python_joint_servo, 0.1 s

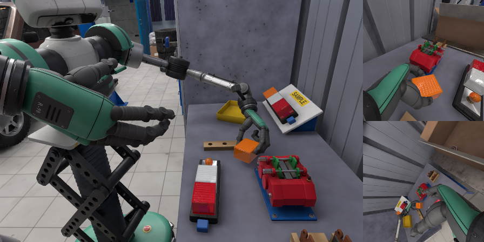R joints 23 62 21 106 105 -82 87, 460 -314 408, 15 98 -14, 78 -20 -60, 96, tips 15 -12 123, 21 106 124, 4 106 125, -13 107 122, -28 104 102. L joints 63 37 -68 63 114 -48 -9, 595 106 58, -28 -60 -75, -91 41 1, 53, tips 15 -12 125, 23 -80 125, 7 -80 125, -10 -41 57, -21 -41 52. Torso joints 305. Base. Camera 634 -587 513, -33 83 -45, 94 34 -8
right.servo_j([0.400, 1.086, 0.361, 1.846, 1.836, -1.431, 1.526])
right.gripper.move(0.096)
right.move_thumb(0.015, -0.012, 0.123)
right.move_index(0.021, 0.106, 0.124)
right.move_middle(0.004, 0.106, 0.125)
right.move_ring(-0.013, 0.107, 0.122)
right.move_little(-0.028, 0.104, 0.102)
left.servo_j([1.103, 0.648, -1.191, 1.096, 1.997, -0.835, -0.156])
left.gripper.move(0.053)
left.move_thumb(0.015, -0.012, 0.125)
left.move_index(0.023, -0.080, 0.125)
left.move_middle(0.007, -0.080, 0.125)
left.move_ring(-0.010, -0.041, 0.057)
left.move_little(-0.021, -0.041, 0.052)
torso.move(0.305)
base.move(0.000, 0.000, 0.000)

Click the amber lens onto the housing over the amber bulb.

right.servo_j([0.398, 1.086, 0.364, 1.848, 1.837, -1.432, 1.528])
left.servo_j([1.167, 0.745, -1.258, 1.284, 1.939, -0.762, 0.043])
left.gripper.move(0.038)
left.move_thumb(0.019, -0.056, 0.111)
left.move_index(0.021, -0.056, 0.120)
left.move_middle(0.006, -0.056, 0.117)
left.move_ring(-0.011, -0.042, 0.056)
left.move_little(-0.021, -0.042, 0.051)
